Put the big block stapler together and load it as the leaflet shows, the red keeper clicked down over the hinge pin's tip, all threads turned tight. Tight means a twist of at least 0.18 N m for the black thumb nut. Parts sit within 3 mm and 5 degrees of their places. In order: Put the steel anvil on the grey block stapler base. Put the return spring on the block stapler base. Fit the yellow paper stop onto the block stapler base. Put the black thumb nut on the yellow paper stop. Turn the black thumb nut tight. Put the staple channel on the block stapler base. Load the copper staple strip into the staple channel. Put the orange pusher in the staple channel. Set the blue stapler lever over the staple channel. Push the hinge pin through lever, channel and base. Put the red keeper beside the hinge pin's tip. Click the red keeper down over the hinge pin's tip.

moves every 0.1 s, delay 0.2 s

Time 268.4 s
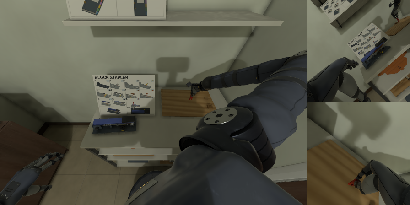C549 R569639389500600500502501600000t515539624i516553626m506545562r490543556l478542551e606538316 L395628267507591542485542411096t515512623i521394624m504394625r487393622l472396602e380551159 E459549

R448492480500499500500
R447491480
R447491481499499500500
R448492481
R448492480500499500500
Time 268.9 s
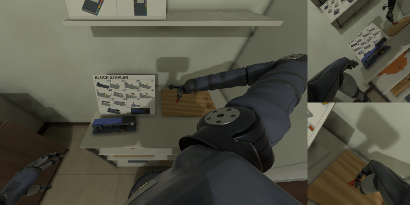C549 R541634379500600500500500600000t515539624i516553626m506545562r490543556l478542551e604544321 L395628267507591542485542411096t515512623i521394624m504394625r487393622l472396602e380551159 E459549

R448492480500499500500
R448492480
R448492480500499500500
R448491480
R448492481500499500500e456530524
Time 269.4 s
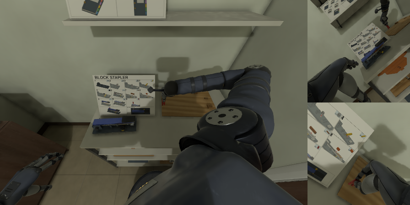C549 R513630368500600500499500600000t515539624i516553626m506545562r490543556l478542551e593559333 L395628267507591542485542411096t515512623i521394624m504394625r487393622l472396602e380551159 E459549

R447494483e448524524
R446496485500499500500e444522521
R445499486e442522516
R445501488500499500500
R445502490500499500500
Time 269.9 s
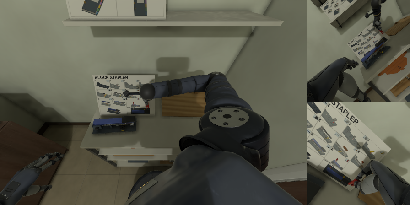C549 R484626359499600500497500600000t515539624i516553626m506545562r490543556l478542551e568574345 L395628267507591542485542411096t515512623i521394624m504394625r487393622l472396602e380551159 E459549

R445502490500499500500
R444502490500499500500
R444502490e443506496
R445502490500499500500e445503493
R445502491t505514495e446500490
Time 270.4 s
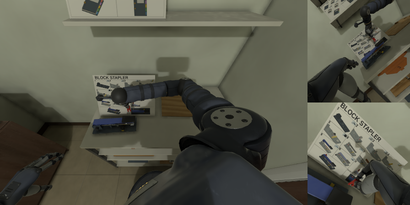C549 R454628353500600499496501600000t515539624i516553626m506545562r490543556l478542551e537584348 L395628267507591542485542411096t515512623i521394624m504394625r487393622l472396602e380551159 E459549

R445502490
R445502490501499501500
R446503490
R447503491
R454504492500499500500
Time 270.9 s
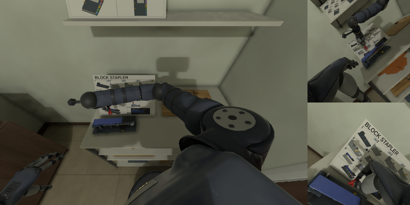C549 R424629348500600500494500600000t516539624i516553626m506545562r490543556l478542551e507584342 L395628267507591542485542411096t515512623i521394624m504394625r487393622l472396602e380551159 E459549

R463505494
R477507497e480495486
R490507499
R498505501
hold
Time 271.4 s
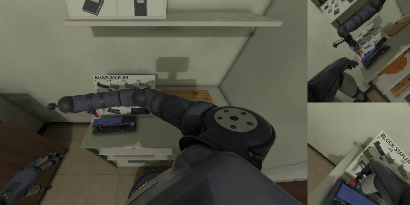C549 R405632345501600499493501600000t516539624i516553626m506545562r490543556l478542551e487582330 L395628267507591542485542411096t515512623i521394624m504394625r487393622l472396602e380551159 E459549

hold
hold
hold
R501502500506499501500
R501505501510499502500t502514495
R501511501507499501500
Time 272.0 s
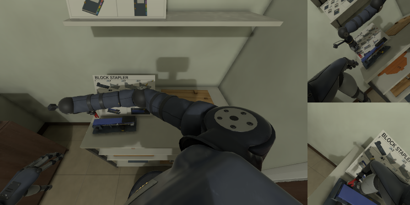C549 R404633345500600501493499600000t516539624i516553626m506545562r490543556l478542551e487582330 L395628267507591542485542411096t515512623i521394624m504394625r487393622l472396602e380551159 E459549

R500515501
R500513499501500500500
R500508499
R500505499
R500504499
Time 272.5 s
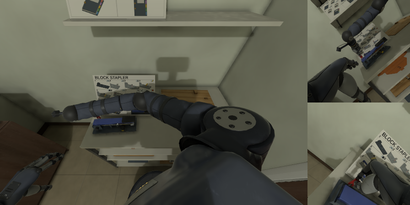C549 R404639345499600510492490599000t516539624i516553626m506545562r490543556l478542551e487585328 L395628267507591542485542411096t515512623i521394624m504394625r487393622l472396602e380551159 E459549

R500503499
R500502500
R501502500
R501503500
R500503500
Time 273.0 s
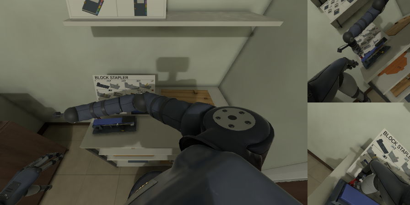C549 R404640345499600510492490599000t516539624i516553626m506545562r490543556l478542551e487586327 L395628267507591542485542411096t515512623i521394624m504394625r487393622l472396602e380551159 E459549

R500503500
hold
hold
hold
R500502500
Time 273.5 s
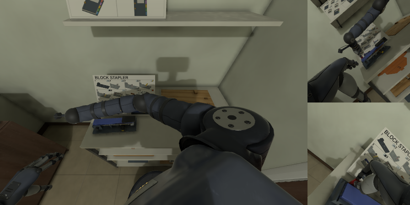C549 R404642345499600510492490599000t516539624i516553626m506545562r490543556l478542551e487587327 L395628267507591542485542411096t515512623i521394624m504394625r487393622l472396602e380551159 E459549

R500505500
R500507500
R500506500
R500504500
hold
R501501500
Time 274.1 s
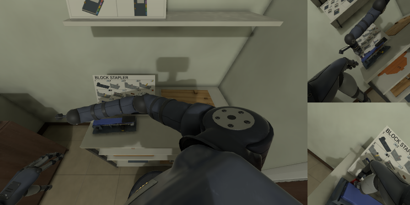C549 R404644345499600510492490599000t516539624i516553626m506545562r490543556l478542551e487588326 L395628267507591542485542411096t515512623i521394624m504394625r487393622l472396602e380551159 E459549

hold
Rt502510497i502488495
Rt501503499i501496499
R500500500t500499500i500501500
Rt500498500i500502500
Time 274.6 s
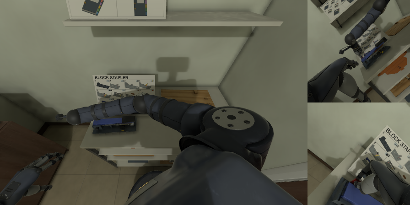C549 R404644345499600510492490599000t515539624i516553625m506545562r490543556l478542551e487588326 L395628267507591542485542411096t515512623i521394624m504394625r487393622l472396602e380551159 E459549

R500499500t500497500i499503500
R500496500t500495500i499504500
R500492500t500494500i499506499m500499505r500498504l501498503
R500490500m500499504l500499503
R501491500t500499501i500503500m500499507r500498507l501498505
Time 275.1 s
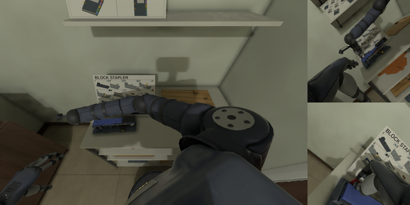C549 R404644345499600510492490599001t515536624i516557626m506545562r490543556l478542551e487588326 L395628267507591542485542411096t515512623i521394624m504394625r487393622l472396602e380551159 E459549

Rm500501504r500499504l500499503
Rm500501504r500500504l500500503
Rm500500502r500500502l500500502
Rm500500502r500500502
Rt500505500i500496500m500499503r500499502l501499502
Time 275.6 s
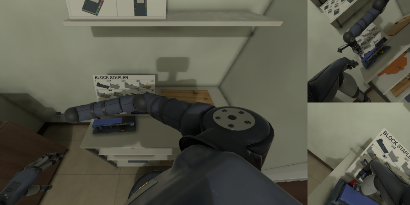C549 R405641345499600510492490599006t515532625i516562626m506545570r490541563l478540557e487587327 L395628267507591542485542411096t515512623i521394624m504394625r487393622l472396602e380551159 E459549

Rt500506500i500495500m500499503
Rt500506500i501495500
Rt500506500i501494500
Rt500506500i501495500
Ri500495500
Rt500506498i500495498
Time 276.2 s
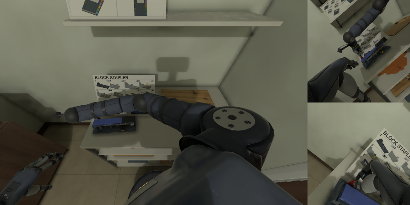C549 R405641345499600510492490599000t515539625i516556626m506543574r490540566l479539559e487587327 L395628267507591542485542411096t515512623i521394624m504394625r487393622l472396602e380551159 E459549

Rt500506498i501494498m500500497r500500498l500500498
Rt500506498r500500497l500500497
Rm500500497
Rm500500497r500501498l500501498
R500499500500501500500r500501498
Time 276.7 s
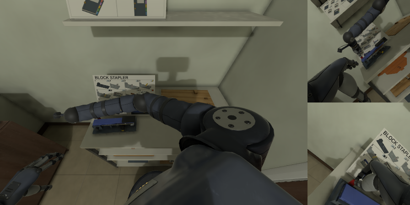C549 R405641345499600510492490599000t515542625i517553626m506544572r490540564l479539558e487587327 L395628267507591542485542411096t515512623i521394624m504394625r487393622l472396602e380551159 E459549

R500500500500505500500m500500498l500501499
R499500500500509500500t500505498l500500499e490496493
R499501499500511500500e488492493
R499501499500510500500i500495498r499501499
R500502500500507500500t500504498e492494495
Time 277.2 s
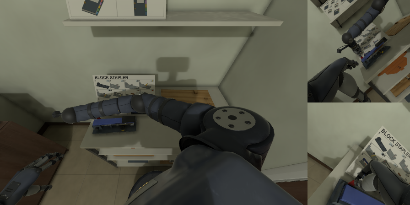C549 R404640345500600510501490600000t515542625i517553626m506544569r491541561l478540555e485586326 L395628267507591542485542411096t515512623i521394624m504394625r487393622l472396602e380551159 E459549

R500503500
R501505501i501496499
R501507501
R501508501t501506498i501493498
R500510500t501506498i501491497
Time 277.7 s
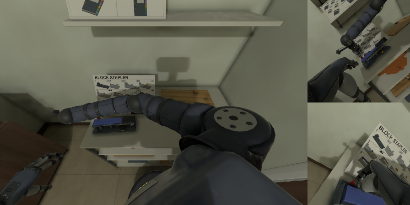C549 R404641345500600510509490599000t514543623i516554626m506544568r490542561l478540555e481584324 L395628267507591542485542411096t515512623i521394624m504394625r487393622l472396602e379551159 E459549

R500511500
R501511500
R501511501t502505499
R501512501i502490497
hold
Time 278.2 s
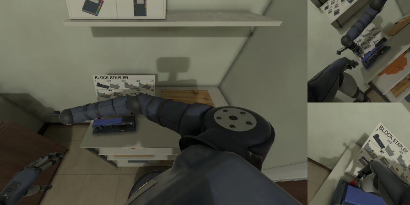C549 R403642345500599511509490599000t514546622i516555626m506544568r490542561l478540555e481584324 L395628267507590542485543411096t515512623i521394624m504394625r487393622l472396602e379551160 E459549

R502511501
R502508502r500500501
R501505502
R501502501
R501500500
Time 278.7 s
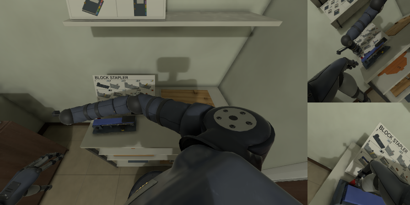C549 R404642345500599510509490599000t514546623i517555627m506544568r490541561l478540555e481584324 L395628267507590542485543411096t515512623i521394624m504394625r487393622l472396602e379551160 E459549

R501499500
hold
Rt502507498
R500500501t502508498i501489496r500500499
Rt502509497i501488495m500500499
Rt502510496i502487495m500501498r500500498l501501499
Ri502487495
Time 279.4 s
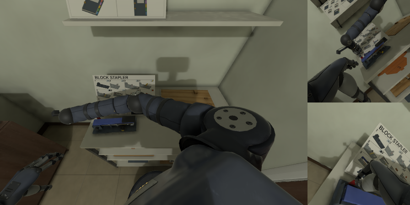C549 R404641345500600510509490599000t514544624i516554626m506544568r490541561l478540555e482584324 L395628267507591542485542411096t515512623i521394624m504394625r487393622l472396602e380551159 E459549

Rt502505498i501491497m500500501r500500501l501500500
Rt502495500i500500499m500499505r500498503l501498503
Rt501488501i499507500m500499507r500498504l500500503
Rt501489501r500498503l500500503
Rt501492501i499506500r500500502l500500503
Rr500500502l500500502
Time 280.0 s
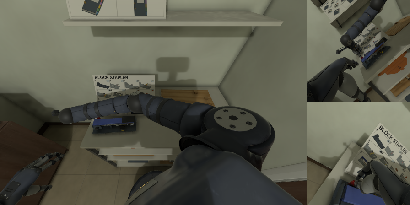C549 R404641345500600510509490599000t514540624i516555625m507543572r490540563l479539557e482584324 L395628267507591542485542411096t515512623i521394624m504394625r487393622l472396602e380551159 E459549

Rl500500501
R500499500500499500500r500501501l500499501
R501500500500495500500
R501500500500491500500
R501501501500489500500
